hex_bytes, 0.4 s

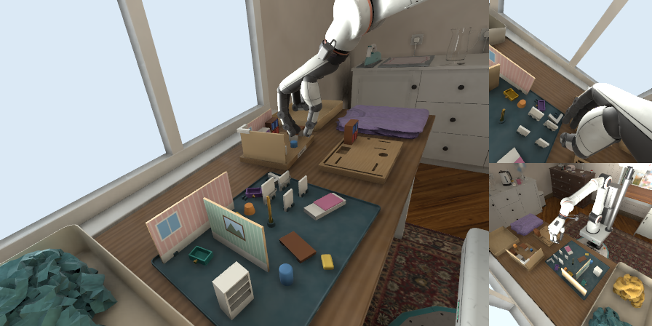R 116 267 653, 1 100 -1, -74 1 67, 19, tips 22 47 177, 34 86 178, 9 87 178, -14 57 93, -30 55 84. Base. Camera 486, -7 47 88, 99 14 0

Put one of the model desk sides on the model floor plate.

7F4803850800800800DCF800800800800800800800800800800800800800800800800800800
